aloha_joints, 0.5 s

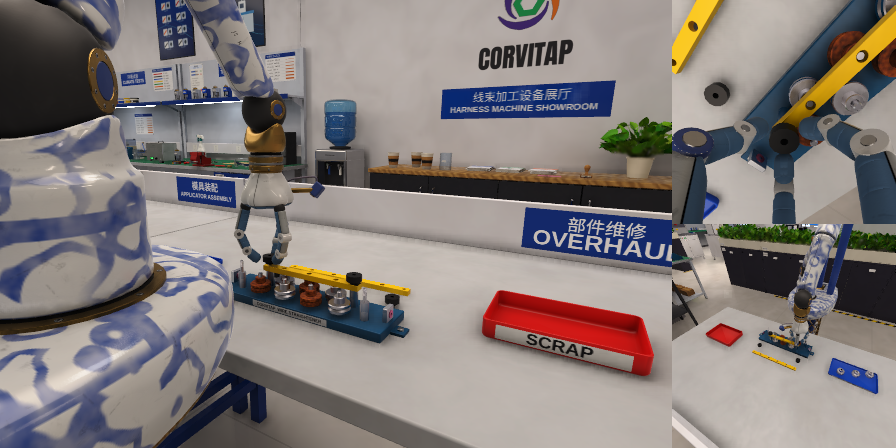R joints -37 35 -26 120 29 31 158, 441 101 897, 0 0 -100, -98 -20 0, 31, tips 0 -23 146, 20 11 146, -20 12 147. Torso joints 589. Base. Camera -94 -361 1111, 84 50 -22, 52 -86 0
[-0.647, 0.608, -0.458, 2.092, 0.498, 0.550, 2.764, 0.21, 0.000, -0.023, 0.146, 0.020, 0.011, 0.146, -0.020, 0.012, 0.147, 0.589, 0.000, 0.000, 0.000]

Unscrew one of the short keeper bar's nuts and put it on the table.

[-0.660, 0.615, -0.473, 2.091, 0.517, 0.552, 2.741, 0.05, 0.000, -0.016, 0.146, 0.016, 0.010, 0.147, -0.012, 0.007, 0.147, 0.590, 0.000, 0.000, 0.000]
